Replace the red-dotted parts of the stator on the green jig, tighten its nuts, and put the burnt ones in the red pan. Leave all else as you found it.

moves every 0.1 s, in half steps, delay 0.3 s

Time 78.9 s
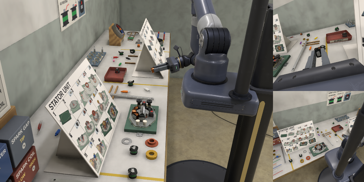C527 R528645599402520496496500600018e587554623

R511538505501508513500
R504538501502504509500
R500538500500502506500
R500536500501500504500
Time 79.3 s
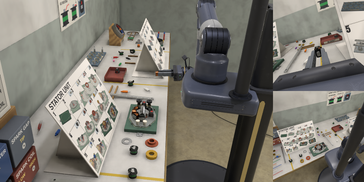C527 R532652602400505507508500600018e595571627

R500530498
R499518498500500502500
hold
hold
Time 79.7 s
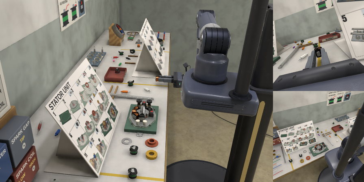C527 R533661602400500509509500600018e595582627

hold
hold
hold
R499500498
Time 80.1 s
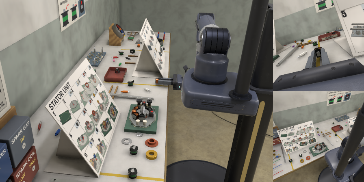C527 R532662602400500509509500600018e595583627

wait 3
R500502500
R500508500
R498510500
R498510500
R500512498
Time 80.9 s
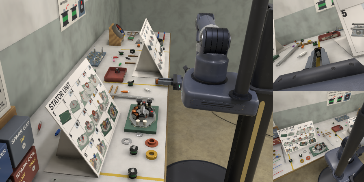C527 R532663602400500509509500600018e595584627

R500512498
R500498500
R498498500
hold
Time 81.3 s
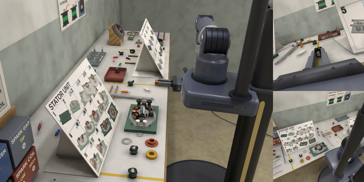C527 R533665602400498509509501600018e595587627

hold
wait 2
R500498498500500500515
hold
hold
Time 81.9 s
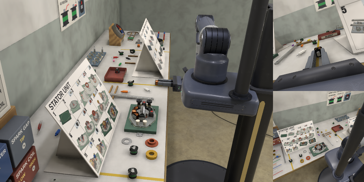C527 R532664602400500509509500600018e594585627

hold
hold
hold
R499480498501500496500
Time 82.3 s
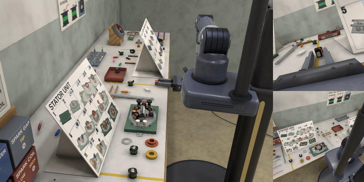C527 R532664602400500509509500600033e595585627

R499458498500498492500
R499452498499494481500
R495458495500486469500
R492466492501476455500
R493474488502466443500
